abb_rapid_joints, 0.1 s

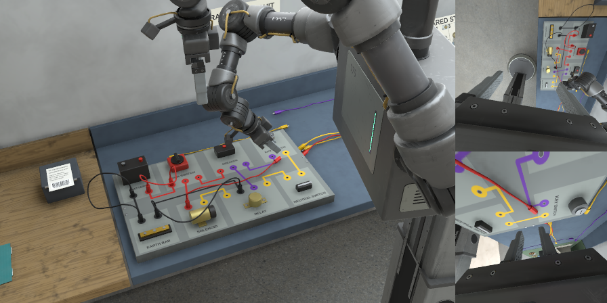R joints 77 54 -124 111 -78 3 134, 226 -436 115, -59 -14 -80, 22 -98 1, 31. L joints 153 -16 -130 81 -30 67 -157, 450 -80 590, 0 0 -100, 0 -100 0, 110. Torso joints 934. Base. Camera 470 828 1135, -6 -78 -63, -99 12 -5
T_ROB_R: MoveAbsJ [76.6,53.7,-123.9,110.9,-77.9,2.7,133.9], vmax, fine, tool0;
T_ROB_R: g_MoveTo 31.3;
T_ROB_L: MoveAbsJ [153.0,-16.0,-129.5,81.0,-30.3,67.2,-156.6], vmax, fine, tool0;
T_ROB_L: g_MoveTo 110.0;
Set_torso [933.7];
Set_base [0.0,0.0,0.0];

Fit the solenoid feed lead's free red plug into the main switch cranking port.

T_ROB_R: MoveAbsJ [73.4,44.1,-131.6,97.1,-76.1,10.3,126.6], vmax, fine, tool0;
T_ROB_L: MoveAbsJ [153.0,-15.9,-129.4,81.0,-30.3,67.2,-156.6], vmax, fine, tool0;
